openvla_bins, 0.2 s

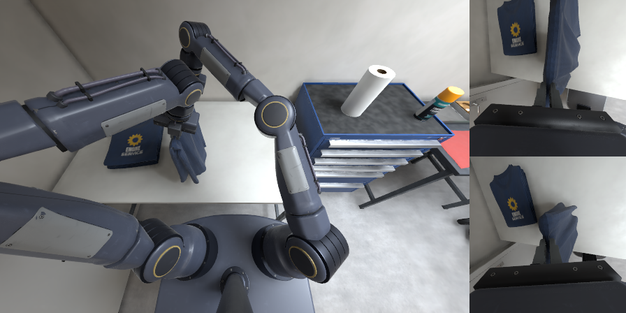R -193 -210 601, -38 52 76, 92 21 32, 7. L -195 -71 513, -38 35 86, 92 21 32, 7. Base. Head 0 57. Camera 1588, 0 -54 -84

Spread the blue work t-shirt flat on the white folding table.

122 124 120 127 125 130 10 122 123 120 127 127 129 10 128 128 128 128 128
